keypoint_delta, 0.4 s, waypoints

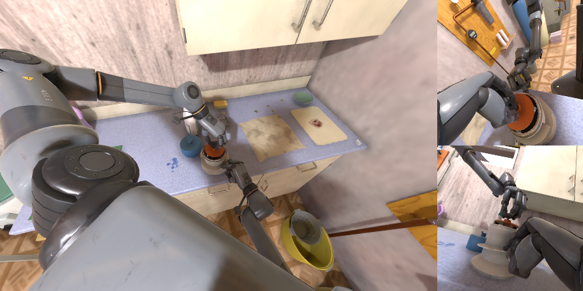R 26 587 308, -60 53 60, -6 -77 63, 0, tips 24 44 81, 24 50 125, 6 44 75, -13 40 67. L -18 487 362, -1 100 -1, -90 -1 43, 21, tips 17 -26 123, 25 -64 124, 6 -63 124, -13 -40 63. Base. Head 30 54. Camera 647, 0 81 59, 100 0 0

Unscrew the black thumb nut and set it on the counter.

R499501501503504499502504499t500500500i500499499m500499500r500499500 L498499501514500481493499520t502483495i499512496m500510496r500500495 B500500500
